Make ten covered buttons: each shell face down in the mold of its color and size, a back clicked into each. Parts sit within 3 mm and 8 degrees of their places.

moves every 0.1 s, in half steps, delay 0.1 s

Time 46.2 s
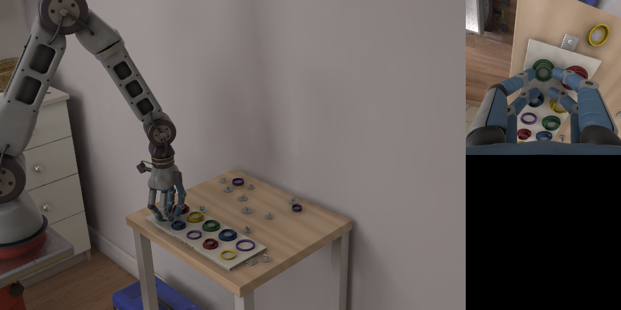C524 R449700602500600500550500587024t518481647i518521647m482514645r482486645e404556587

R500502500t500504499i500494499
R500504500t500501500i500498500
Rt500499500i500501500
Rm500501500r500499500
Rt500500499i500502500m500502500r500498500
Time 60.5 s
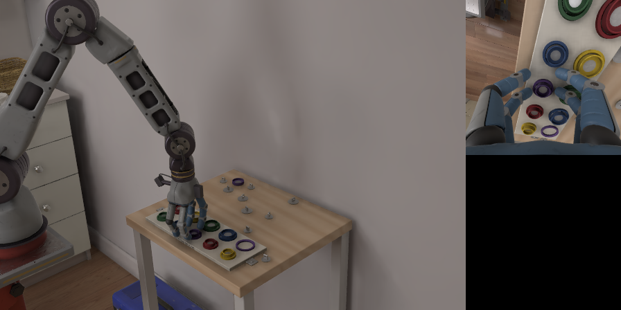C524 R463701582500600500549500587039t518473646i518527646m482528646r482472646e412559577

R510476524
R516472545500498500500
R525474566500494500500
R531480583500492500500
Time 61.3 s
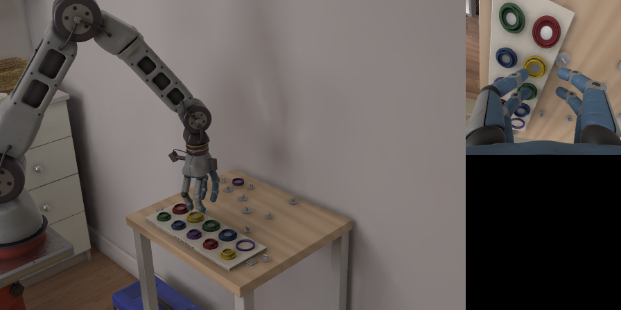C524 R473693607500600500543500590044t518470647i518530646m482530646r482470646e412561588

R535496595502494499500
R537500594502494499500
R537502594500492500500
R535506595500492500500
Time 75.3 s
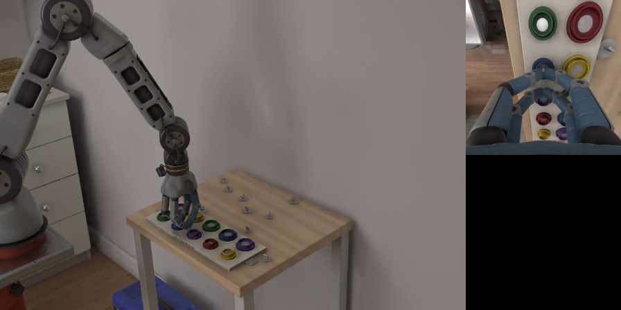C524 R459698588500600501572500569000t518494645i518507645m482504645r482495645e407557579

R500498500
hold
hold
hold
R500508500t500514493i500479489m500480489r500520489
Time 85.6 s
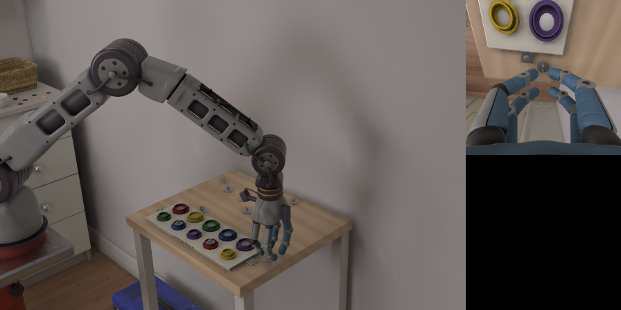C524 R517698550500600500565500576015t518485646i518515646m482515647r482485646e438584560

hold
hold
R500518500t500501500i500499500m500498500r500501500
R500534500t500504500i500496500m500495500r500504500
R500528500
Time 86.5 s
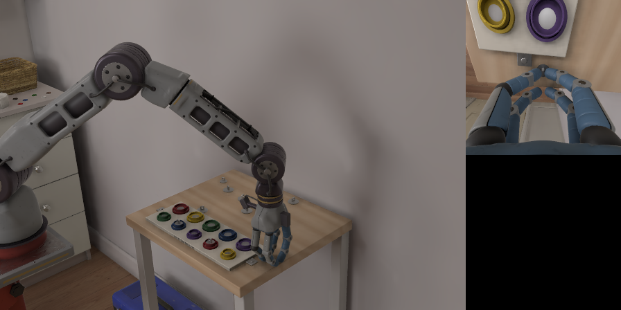C524 R517703550500600500565500576003t518491646i518510647m482509647r482490646e440586559

Rt500499500i500500499r500505500
Rt500504498i500492497m500493497r500506497
R498498501t500515492i500477487m500478487r500521488
R496482500t500525485i500465477m500466476r500533477
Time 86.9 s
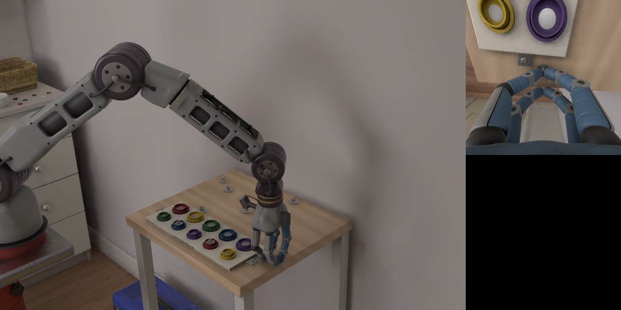C524 R517703550500600500565500576000t518491646i518508646m482506647r482493646e440586559

R491462500t500527483i500463474m500463473r500536474
R479452502m500464473
R462454506r500535475
R445462506
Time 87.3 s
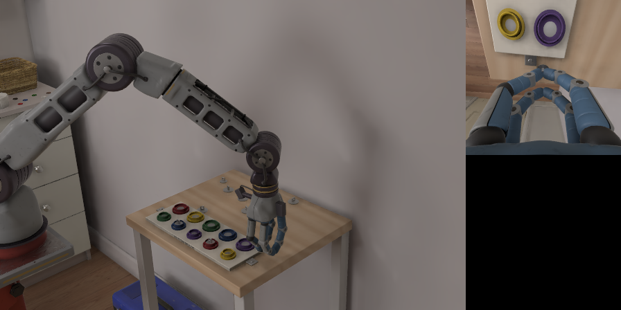C524 R513695550500600500565500576000t518493645i518506646m482504645r482495645e436581560

R432476508
R429494507
R434510507
R454522506
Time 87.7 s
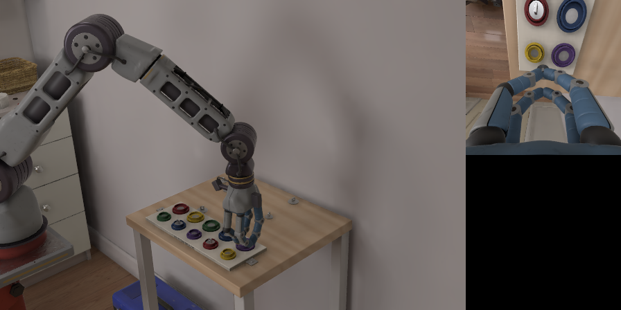C524 R499692552501600500565500576000t518493645i518506646m482504645r482495645e426571561

R473526505
R487518502
R496506500
hold
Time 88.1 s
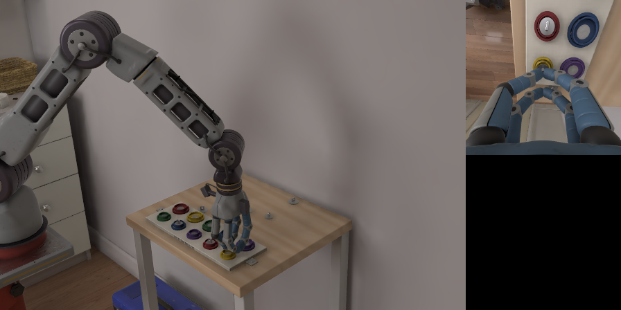C524 R493696552500600500565500576000t518493645i518506646m482504645r482495645e424569561

hold
R502514499
R503526501
R503530501
R500526500
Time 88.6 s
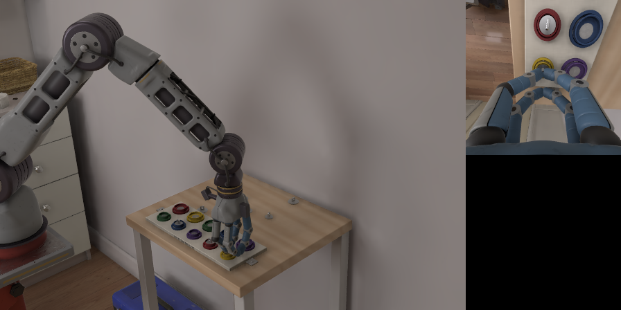C524 R493699552500600500565500576000t518493645i518506646m482504645r482495645e426570561

R500524500
R500528500
hold
R498522501
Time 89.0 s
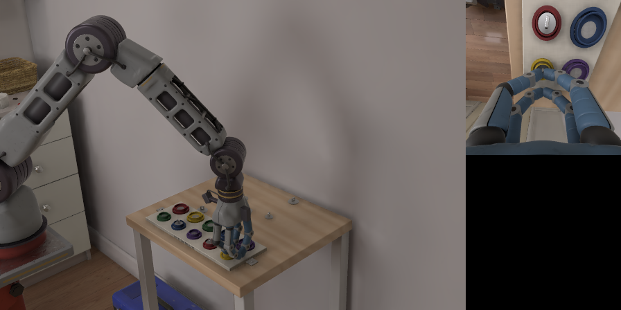C524 R494700553500600501565499576000t519493645i518506645m482504645r482495645e427572561

R497500499
R497478499
R500476500
hold
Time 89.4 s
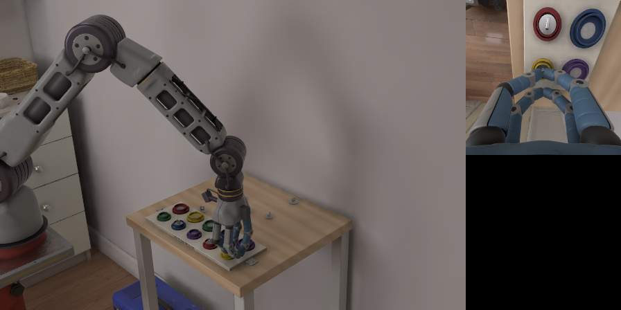C524 R493698552500600501565500576000t519493645i518506645m482504645r482495645e426570561

R500498500
hold
hold
hold
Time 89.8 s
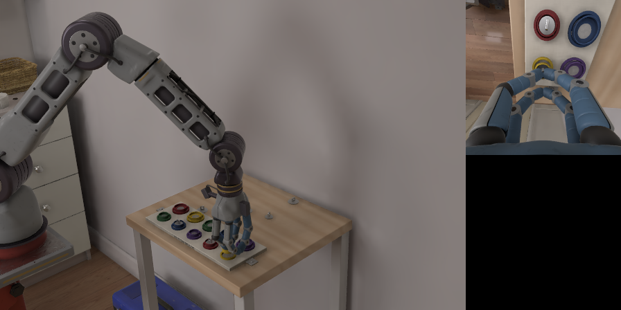C524 R494697552500600500565500576000t519493645i518506645m482504645r482495645e425570561

R500508500t500514493i500480489m500480489r500519489
R500516500t500499500i500499500m500499500r500501500
R500514500i500501500m500501500r500499500
hold
Rt500500499i500500499m500500499r500500499
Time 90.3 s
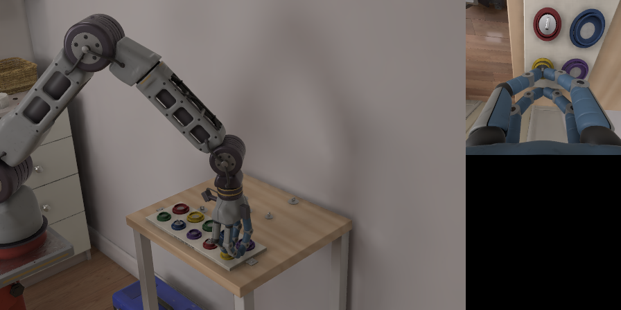C524 R493699552500600500565500576001t519491646i518508646m482506646r482493646e426571561

Ri500500499m500500499
Rt500495500i500505500m500504500r500496500
Rt500489501i500511501m500511501r500491501
Rt500486501i500511501m500512501r500490501
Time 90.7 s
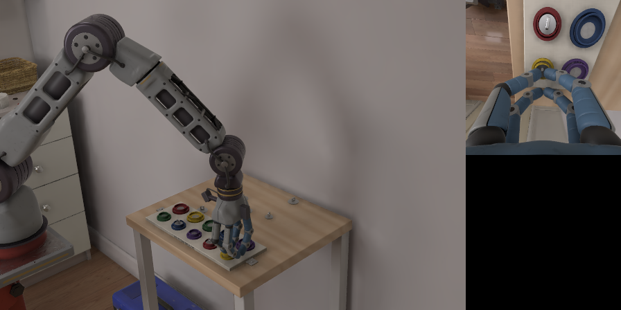C524 R493699552500600500565500576004t519490645i518509645m482507646r482492645e426571561

Rt500492501i500507501r500492501
Rt500499500
Rt500503501
R501498502t500500501i500498500m500498500r500502500
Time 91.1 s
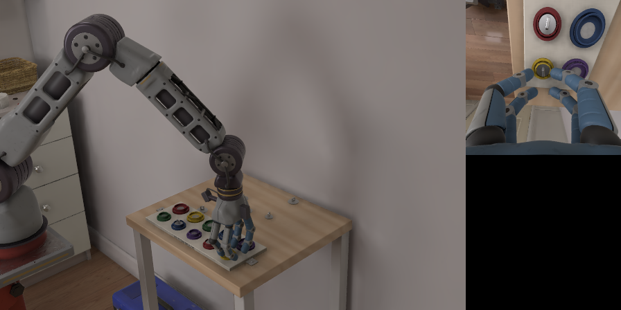C524 R493699552500600500565500576025t519478646i518519647m482519647r482482646e426571561

R501486511t500502500i500496500m500497500r500503500
R504472525i500499500m500499500r500501500
R508468547500508500500t500509497i500489496m500489496r500510496
R513474570500516500500t500501500i500499500m500499500r500501500
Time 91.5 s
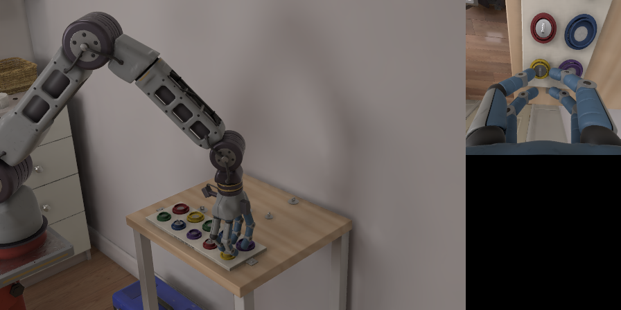C524 R494696555500600500565500576020t519481646i518517647m482517647r482483647e424569563

R517480586500520500500t500500501m500499500
R520486596501520502500t500508497i500488495m500488495r500512495
R520492600501520502500t500500501i500502501m500502501r500498501
R518498601500520500500t500499501
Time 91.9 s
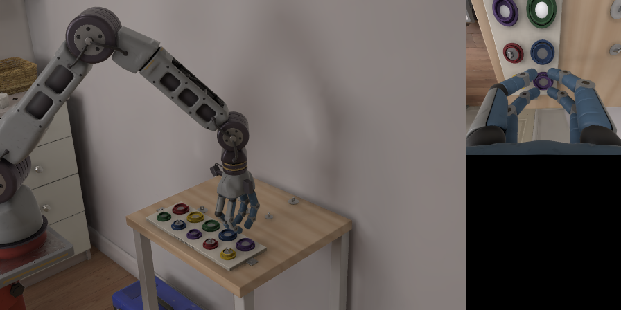C524 R497691573500600500574500567011t519485646i518512645m482511645r482488645e424569571

R520504600502520499500t500496502
R519510598502520499500i500503501
R517516595500520500500r500499500
R517522586500518500500
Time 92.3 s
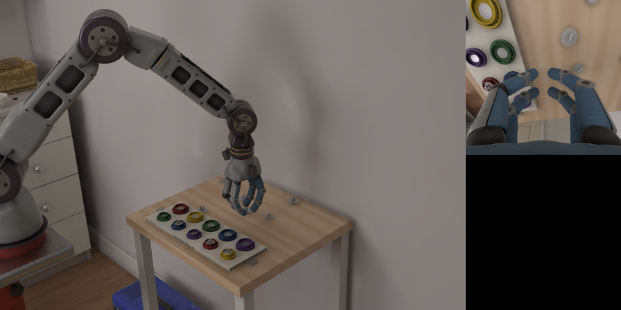C524 R502692594500600500584500555015t519484647i518515647m482515647r482485647e427572582

R514530562502518499500
R508532538502518499500
R502520517502512499500
R500506504
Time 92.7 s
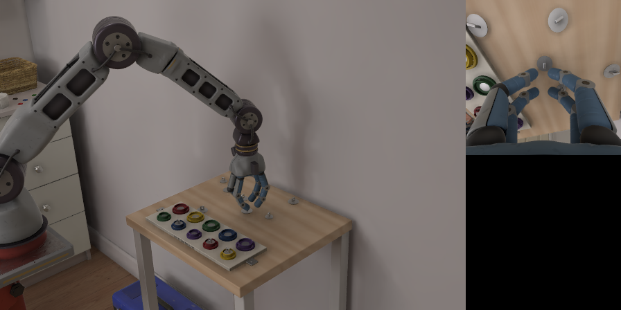C524 R504698609500600500591500542015t519484647i518515647m482515647r482485646e431578590

hold
hold
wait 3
R499500498
hold
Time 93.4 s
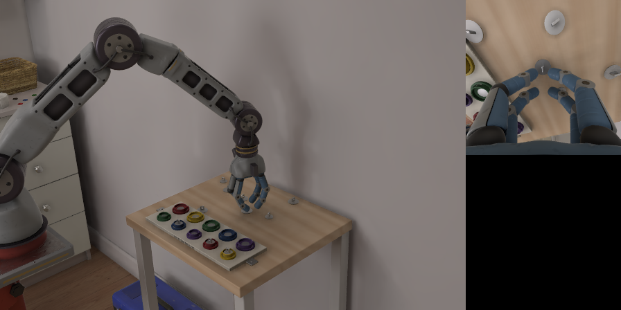C524 R504698609500600500591500541015t519484647i518515647m482515647r482485646e431578590

hold
hold
R500518500t500503500i500496500m500496500r500503500
R500534500t500505500i500495500m500495500r500505500
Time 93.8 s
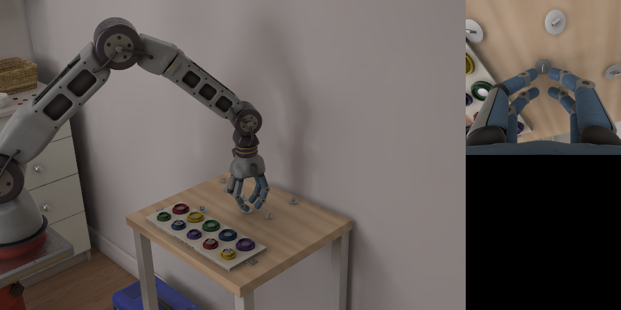C524 R504699609500600500591499541015t519484647i518515647m482515647r482485646e431578590

R500528500t500505500i500495500m500495500
R500510500t500505500i500495500m500495500r500505500
Rt500505500i500495500m500495500r500505500
Rt500505500i500495500m500494500r500505500
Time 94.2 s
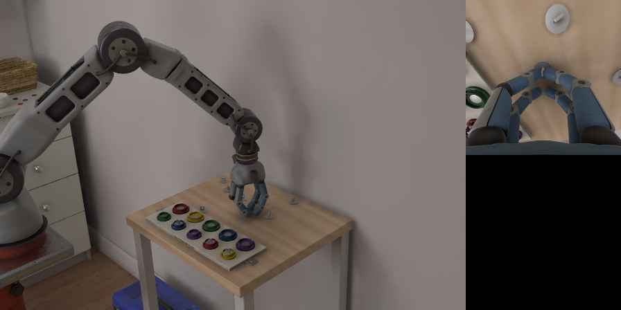C524 R504703609500600500591500541003t519491647i518509647m482509647r482490647e433581591

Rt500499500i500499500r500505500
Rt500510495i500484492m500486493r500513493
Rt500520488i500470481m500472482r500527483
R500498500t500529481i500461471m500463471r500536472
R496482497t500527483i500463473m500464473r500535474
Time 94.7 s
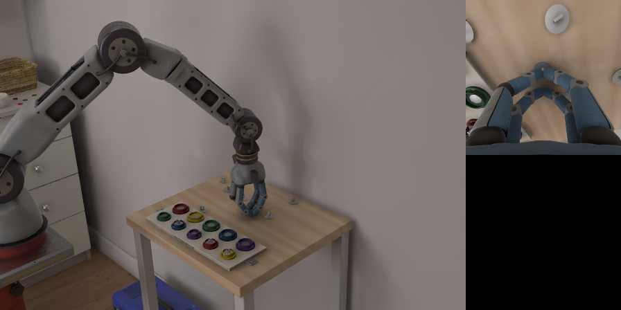C524 R504703609500600500591500541000t519493646i518507646m482505646r482494646e433581591

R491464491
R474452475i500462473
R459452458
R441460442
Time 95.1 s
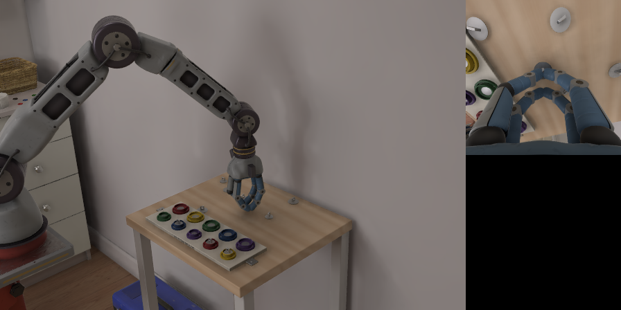C524 R502697607500600500591500541000t519494646i518507646m482504646r482495645e429576589

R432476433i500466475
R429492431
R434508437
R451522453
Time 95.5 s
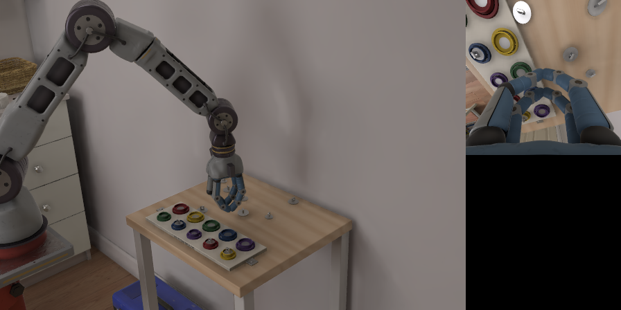C524 R488691593501600501591499541000t519495645i518504645m482504646r482495645e418565581

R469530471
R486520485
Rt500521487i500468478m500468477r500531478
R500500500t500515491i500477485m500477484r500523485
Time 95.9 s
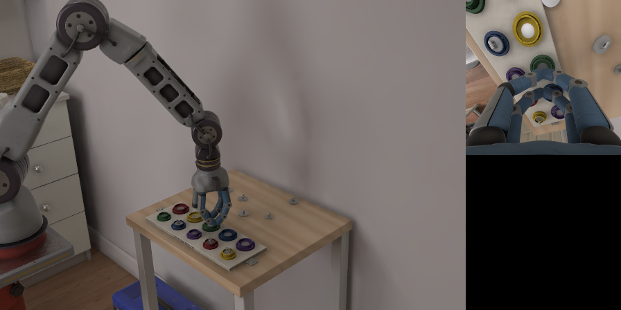C524 R480696586500600501591499541000t519495645i518504645m482504646r482495645e417563578

Rt500508495i500486492m500486491r500514492
Rt500501499i500496498m500496497r500503498
Rt500498500i500501500m500500499r500499500
R504492503t500497500i500502500m500501500r500498500
R508476507t500494501i500506501m500506501r500494501
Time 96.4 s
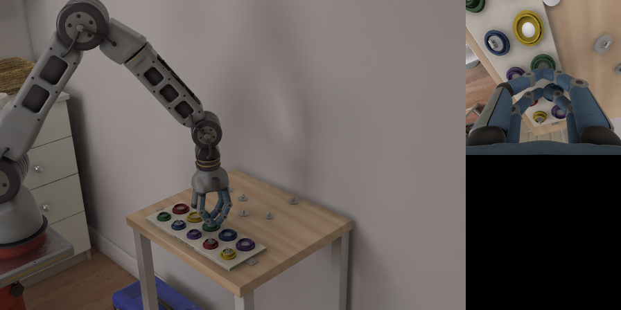C524 R480696586500600500591500541000t519493645i518506645m482506645r482493645e417563578

R521464519500506500500t500491501i500511501m500510501r500490501
R536466535500514500500t500492501i500511501m500511501r500490501
R552478550500518500500i500507501m500507501r500494501
R561494559500520500500t500499500
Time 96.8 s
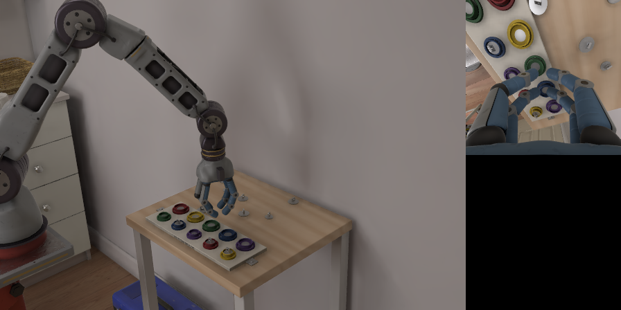C524 R485689590500600500593500536015t519484646i518515646m482515646r482485646e416562579

R561512559500520500500i500500501m500500501r500500501
R555532555500520500500t500501500i500499500m500499500r500501500
R541542540500522500500
R524544521500522500500
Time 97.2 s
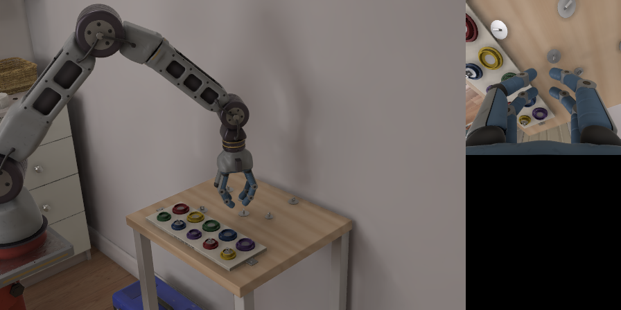C524 R497691602500600500598500522019t519483646i518517647m482517647r482483647e425571586

R511532508502516499500r500501500
R502516504t500501501i500499500m500499500
R500502500r500501500
R500500500t500501500
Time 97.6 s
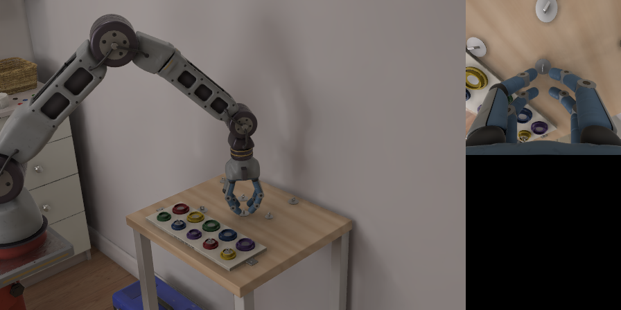C524 R501698605500600500599500510017t519484647i518517647m482517647r482484647e429576588

hold
R500510500t500504500i500496500m500496500r500504500
R500528500t500505500i500494500m500495500r500505500
R500532500t500505500m500495500r500505500
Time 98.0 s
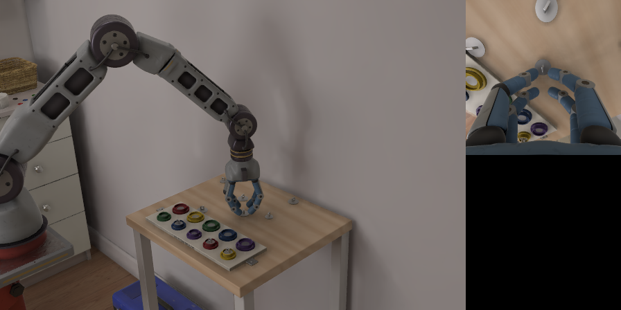C524 R501700605500600500599500510012t519486647i518514647m482514647r482486647e430576588

Rt500506500i500494500m500495500r500506500
R500502500t500505500i500494500m500495500r500506500
R500500500t500505500i500494500m500494500r500506500
Rt500502499i500497498m500498499r500502499
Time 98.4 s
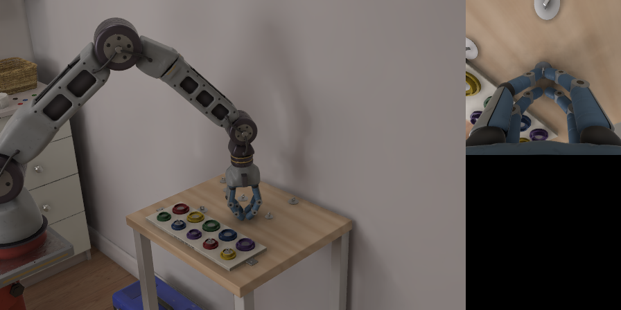C524 R501703605500600500599500510001t519492647i518509648m482508647r482492647e432578589

Rt500512494i500482491m500485492r500515492
Rt500522487i500469480m500472482r500529482
Rt500528481i500460471m500464473r500536473
R497490499m500465474
R495472496t500527483
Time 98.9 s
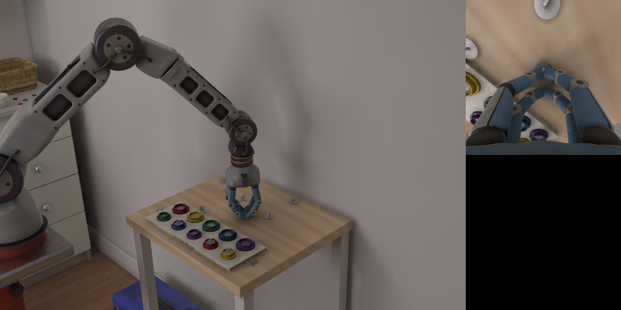C524 R501703605500600500599500510000t519494646i518507646m482505645r482496645e432578589

R486456487m500465475
R470452473
R454456458
R441468447
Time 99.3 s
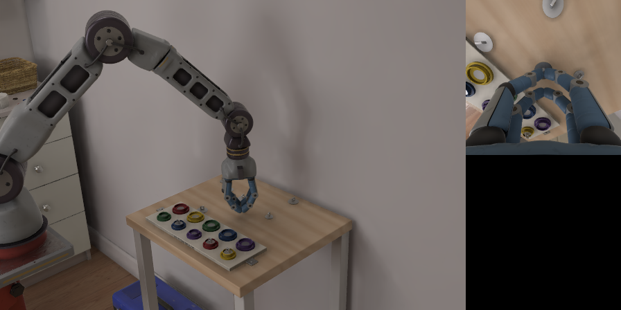C524 R497695602500600500599500510000t519495646i518508646m482505645r482496645e426572586

R436484441
R436500441
R447516453
R464528469
